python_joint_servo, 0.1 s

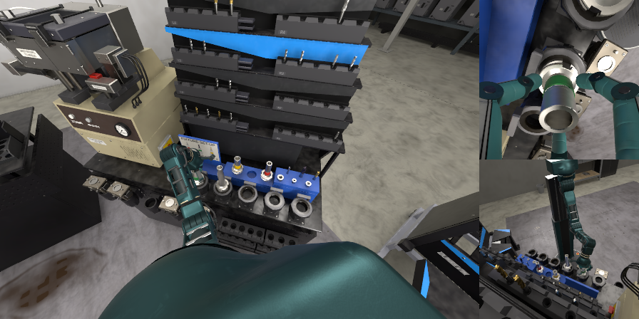R joints 8 31 84 -29 -86 -137, 569 -125 150, 0 0 -100, -54 84 0, 50, tips 0 -33 152, 29 17 153, -29 17 153. Torso joints 845. Base. Head -35 52. Camera 91 -43 835, 50 -35 -79, -57 -82 0
arm.servo_j([0.145, 0.532, 1.463, -0.508, -1.503, -2.384])
arm.gripper.move(0.050)
arm.move_thumb(0.000, -0.033, 0.152)
arm.move_index(0.029, 0.017, 0.153)
arm.move_middle(-0.029, 0.017, 0.153)
torso.move(0.845)
base.move(0.000, 0.000, 0.000)
head.move(-0.612, 0.910)

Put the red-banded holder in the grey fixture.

arm.servo_j([0.145, 0.548, 1.502, -0.506, -1.550, -2.410])
arm.move_index(0.029, 0.016, 0.153)
head.move(-0.609, 0.910)
